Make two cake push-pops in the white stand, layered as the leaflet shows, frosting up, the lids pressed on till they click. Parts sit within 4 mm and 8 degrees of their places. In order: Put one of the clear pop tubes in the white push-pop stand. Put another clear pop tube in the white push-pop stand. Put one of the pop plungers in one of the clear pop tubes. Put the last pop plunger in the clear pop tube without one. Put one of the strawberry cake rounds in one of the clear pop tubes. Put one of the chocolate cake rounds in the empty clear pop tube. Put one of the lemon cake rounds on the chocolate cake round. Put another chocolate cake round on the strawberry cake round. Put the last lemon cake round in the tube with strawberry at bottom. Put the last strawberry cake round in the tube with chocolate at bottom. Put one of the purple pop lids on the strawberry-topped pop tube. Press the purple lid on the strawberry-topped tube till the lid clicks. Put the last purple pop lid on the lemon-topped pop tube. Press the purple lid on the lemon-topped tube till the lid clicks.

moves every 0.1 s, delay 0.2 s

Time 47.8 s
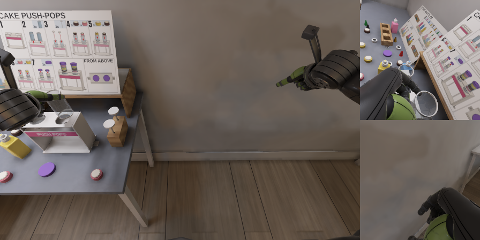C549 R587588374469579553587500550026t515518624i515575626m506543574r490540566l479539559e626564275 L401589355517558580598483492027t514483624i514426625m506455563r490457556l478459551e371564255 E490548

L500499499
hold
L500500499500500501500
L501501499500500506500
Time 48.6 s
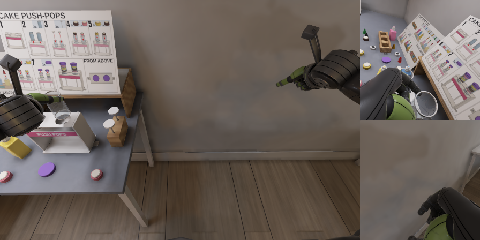C549 R587588374469579553587500550026t515518624i515575626m506543574r490540566l479539559e625564275 L401591354509558581600497491027t513482624i514426625m506455563r490457556l478459551e371566257 E490548

L502504499502500513500
L502506498501499508500t503474494
L502508498500499503500
L502507499
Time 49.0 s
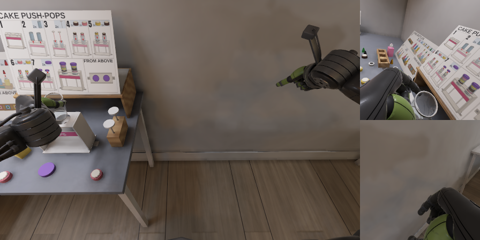C549 R587588374469579553587500550026t515518624i515575626m506543574r490540566l479539559e625564275 L401593354498557582598515492027t513482624i514426625m506455563r490457556l478459551e373568260 E490548

L502506499
L501505499500500498500
L499503499500500495500
L496502499500501491500
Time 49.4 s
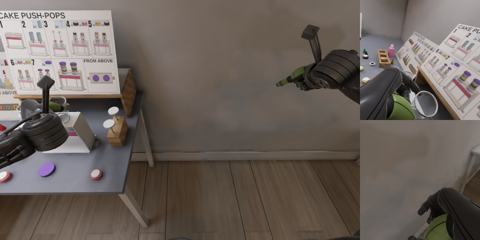C549 R587588374469579553587500550026t515518624i515575626m506543574r490540566l479539559e625564275 L402596354498557582599515492027t514482624i514426625m506455563r490457556l478459551e374570260 E490548

L494502499499501488500
L491502499498500485500e494492489
L490503499498500484500
L490503500499500486500
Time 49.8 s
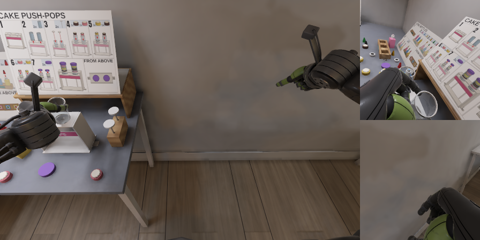C549 R587588374469579553587500550026t515518624i515575626m506543574r490540566l479539559e626564275 L400597354508558581600498492027t512482624i515426625m506455563r490457556l478459551e372568256 E490548

L492505500499500490500t506474494
L494505499500500494500
L497505499
L499505499
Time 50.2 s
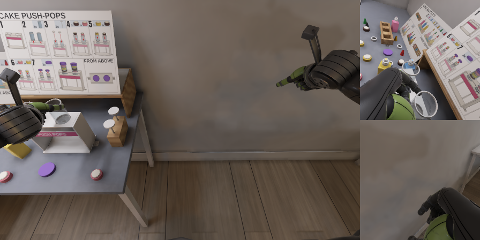C549 R587588374469579553587500550026t515518624i515575626m506543574r490540566l479539559e626564275 L397600355517557580598483492027t513482624i515426625m506455563r490457556l478459551e370567252 E490548

L500504499
hold
hold
hold
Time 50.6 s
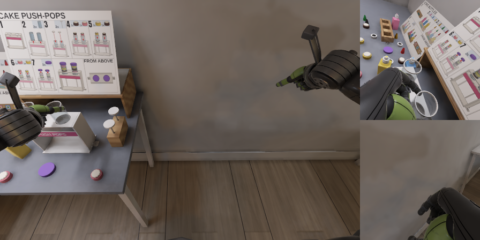C549 R587588374469579553587500550026t515518624i515575626m506543574r490540566l479539559e626564275 L396601355517557580598483492027t514482624i514426625m506455563r490457556l478459551e370567252 E490548

Lt502487498i502514498
Lt499500500i500501500
Lt500502500i500498500
Lt500504500i500496500
Lt501508500i500492500m500501503r500501502l500501502
Li500492500m500500506r500502506l500501504
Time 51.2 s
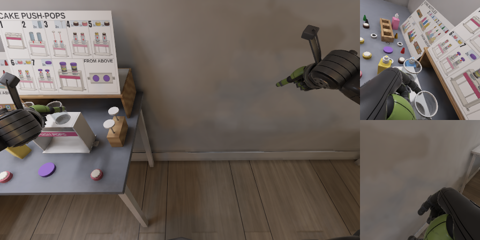C549 R587588374469579553587500550026t515518624i515575626m506543574r490540566l479539559e625564275 L396601355517557580598483492031t514485624i514423625m506455563r490457556l478459551e370567252 E490548

Lt501504500i500495500m500500506r500501504l500501503
Lm500500506r500503504l501501505
Lm500501505r500501505
Lm500501504l501501504
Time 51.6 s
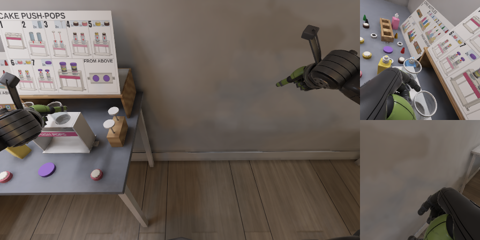C549 R587588374469579553587500550026t515518624i515575626m506543574r490540566l479539559e625564275 L396601355517557580598483492040t515491624i514416626m506456570r490459560l478460555e370567252 E490548

Lm500500503l500500502
Lr500500502
Lm500500501l500500501
E508498
E530494
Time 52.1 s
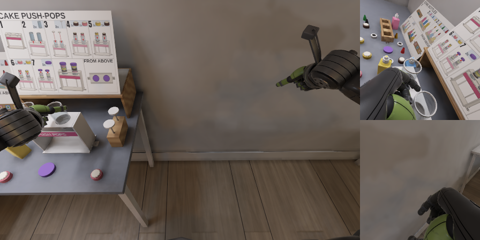C549 R587588374469579553587500550026t515518624i515575626m506543574r490540566l479539559e625564275 L396601355517557580598483492040t515491624i514416626m506456574r490460565l479461559e370567252 E490548

E563487
E596481
E621476
E632473
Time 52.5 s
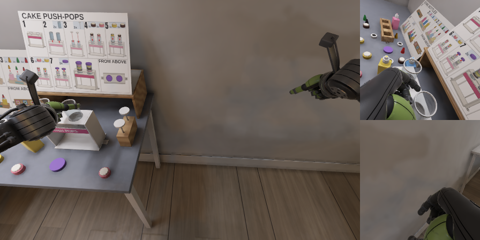C547 R608588358478579557593500536026t515518624i515575626m506543574r490540566l479539559e630565254 L417602369529557577596483476040t515491624i514416626m506456574r490460566l479461560e375568272 E499546

E627474
E607478
E574485
hold
